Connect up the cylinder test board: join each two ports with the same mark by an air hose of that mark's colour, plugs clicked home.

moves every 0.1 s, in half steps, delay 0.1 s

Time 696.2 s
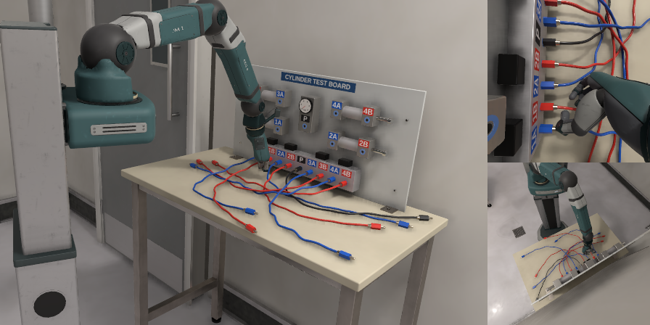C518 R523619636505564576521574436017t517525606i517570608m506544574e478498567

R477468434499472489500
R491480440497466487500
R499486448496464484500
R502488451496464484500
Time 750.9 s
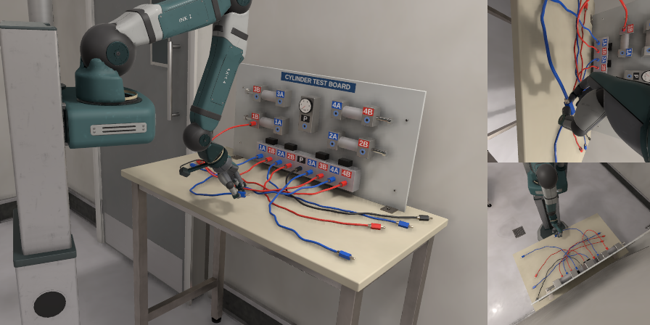C518 R506620551554581479519512597002t518533606i518558607m506544567e492486547

R453476554487466501500
R451478554487466501500m500501498
R451478554488464499500
R452476552486464498500m500501499
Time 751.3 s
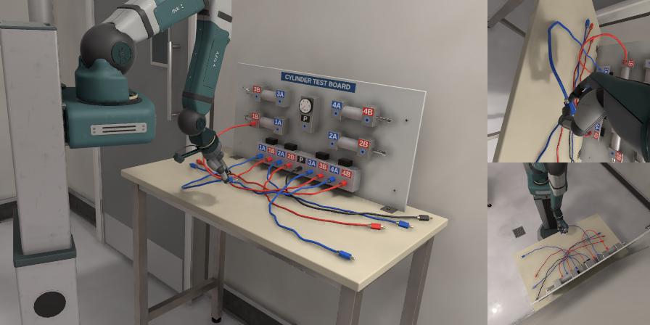C518 R496614562559580485495522598002t518533606i518558607m506544564e480477553

R448474549486466498500
R447470546488466499500
R445468544488466499500
R450466543486466498500
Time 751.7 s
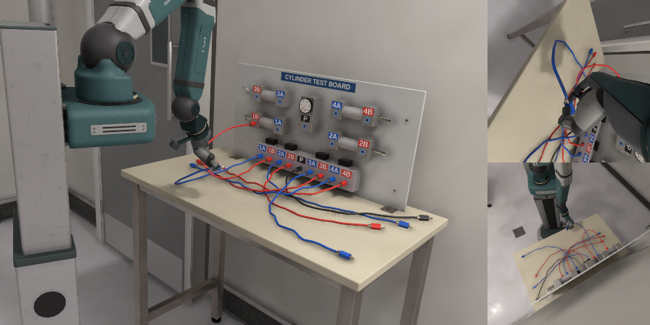C518 R488610571562578492474530592003t518533606i518558607m506545563e468469556

R458466545486466498500
R481466557484468496500
R509468570481470495500
R537474580478476497500
